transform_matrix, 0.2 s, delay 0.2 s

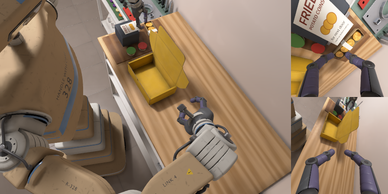R 496 -171 341, 10 73 -67, 73 40 55, 25, tips 0 -21 146, 0 21 147. L 448 448 126, 33 4 -94, 52 82 22, 28, tips 0 23 146, 0 -22 146. Base. Camera 274 -405 936, 12 43 -90, 99 -15 6
right matrix: -0.674 0.733 0.096 0.496 0.545 0.405 0.734 -0.171 0.499 0.547 -0.672 0.341; gripper: 0.025; thumb: 0.000 -0.021 0.146; index: 0.000 0.021 0.147
left matrix: -0.786 0.523 0.330 0.448 0.566 0.823 0.043 0.448 -0.249 0.221 -0.943 0.126; gripper: 0.028; thumb: 0.000 0.023 0.146; index: 0.000 -0.022 0.146
base: 0.000 0.000 0.000

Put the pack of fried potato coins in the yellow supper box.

right matrix: -0.024 1.000 -0.010 0.526 0.584 0.022 0.812 -0.166 0.812 0.014 -0.584 0.343; thumb: 0.000 -0.020 0.146
left matrix: -0.954 0.140 0.265 0.494 0.161 0.985 0.061 0.470 -0.252 0.101 -0.962 0.119; index: 0.000 -0.021 0.146
